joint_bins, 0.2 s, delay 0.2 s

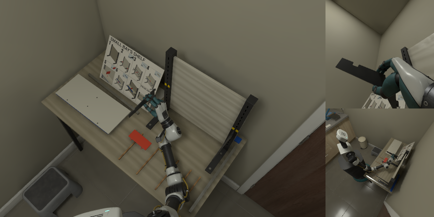R joints 26 27 71 -8 41 59, 628 -360 250, 88 47 1, 9 -20 98, 41, tips 15 19 124, 24 72 125, 6 76 125, -11 43 56, -22 42 51. Torso joints 278. Base. Camera -82 -132 1410, 47 -22 -86, -39 -92 2

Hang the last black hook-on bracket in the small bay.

128 128 128 128 128 128 69 128 128 128 128 128 128 128 128 128 128 128 128 128 128 128 128 128 128 128
